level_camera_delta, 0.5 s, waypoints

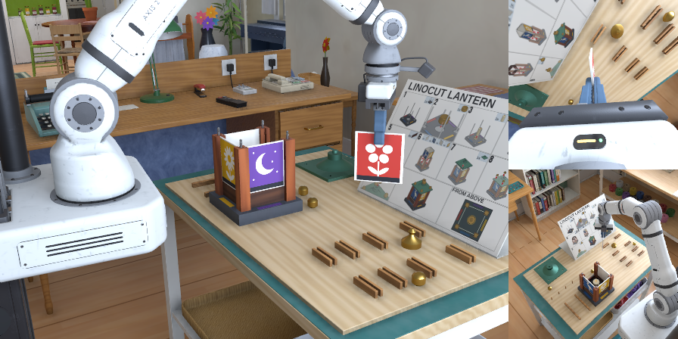R 248 343 1157, 0 100 0, -32 0 -95, 3. Base. Camera 1368, -1 33 94, 100 3 0

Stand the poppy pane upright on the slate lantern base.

R430460540500415500497 B500500500
